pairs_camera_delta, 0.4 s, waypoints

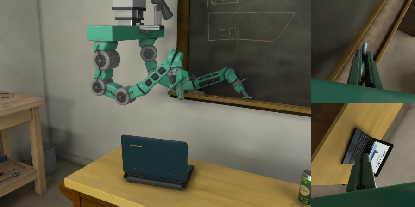R 122 -14 1453, 9 89 -45, 44 -44 -78, 2. L 677 -42 2232, 68 71 20, -17 41 -89, 9. Base. Camera 634, 1 -97 -26

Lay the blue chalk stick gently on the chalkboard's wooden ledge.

R: position x=+0 y=-1 z=+0 rotation rx=-0.1 ry=-0.3 rz=-0.2 grip=+4 | L: position x=+0 y=+19 z=+7 rotation rx=-0.1 ry=+0.3 rz=+0.2 grip=-2 | base forward=+0 left=+0 turn_left=+0.0
